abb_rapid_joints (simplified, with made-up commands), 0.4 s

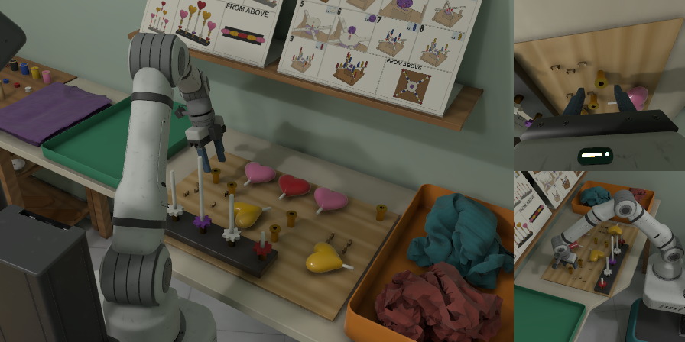R joints -19 33 96 -16 60 127, 582 119 856, -5 -27 -96, 99 -17 -1, 55. Torso joints 391. Base. Camera -497 -480 1685, 75 33 -57, 41 -91 2
MoveAbsJ [-18.5,33.3,95.7,-15.9,59.9,127.2], v10, fine, tool0;
g_MoveTo 54.7;
Set_torso [391.3];
Set_base [0.0,0.0,0.0];

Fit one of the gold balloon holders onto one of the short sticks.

MoveAbsJ [-18.2,33.8,95.4,-15.7,59.1,126.9], v20, fine, tool0;
